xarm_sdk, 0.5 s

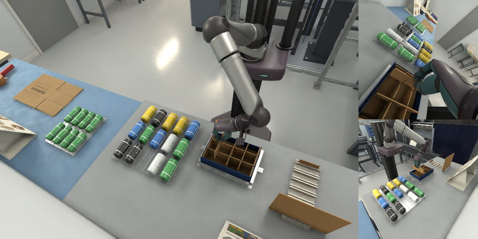R 542 -24 133, -1 -7 -100, -11 -99 7, 0, tips 15 40 124, 24 52 125, 7 53 125, -10 40 61, -21 38 55. Base. Camera 1073 85 955, -55 -31 -78, -37 92 -11
arm.set_servo_cartesian([542.2, -24.1, 132.7, 176.1, -0.1, -6.6])
arm.set_gripper_position(0)
arm.move_thumb(15.2, 40.2, 123.6)
arm.move_index(24.4, 52.2, 125.2)
arm.move_middle(6.6, 52.9, 124.7)
arm.move_ring(-10.0, 40.0, 61.1)
arm.move_little(-20.5, 37.9, 54.6)
base.move(0.0, 0.0, 0.0)

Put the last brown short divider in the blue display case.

arm.set_servo_cartesian([543.1, -23.9, 111.2, 177.2, 0.1, -8.1])
arm.move_thumb(18.1, 63.1, 113.4)
arm.move_index(20.8, 40.9, 119.8)
arm.move_middle(5.4, 42.4, 119.2)
arm.move_ring(-10.2, 40.2, 61.1)
arm.move_little(-19.9, 37.8, 54.3)
base.move(0.0, 0.1, 0.0)
